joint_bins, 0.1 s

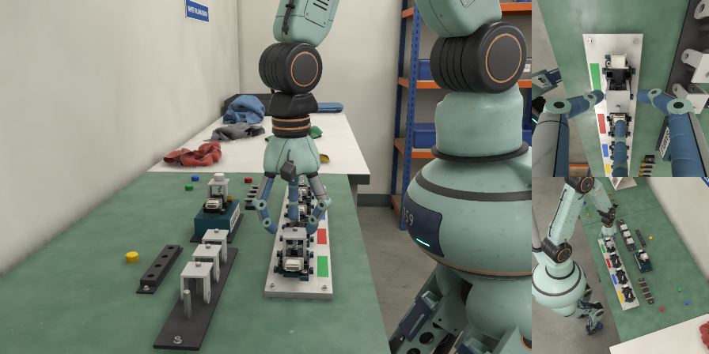R joints -13 21 132 -11 21 68, 324 70 86, -2 -4 -100, 71 -70 2, 54, tips 0 -35 147, 31 17 147, -30 18 147. Torso joints 278. Base. Camera 471 773 364, -14 -95 -27, -99 15 -2

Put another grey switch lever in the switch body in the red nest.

126 129 116 131 139 127 96 128 128 128 128 128 128 128 128 128 128 128 128 128
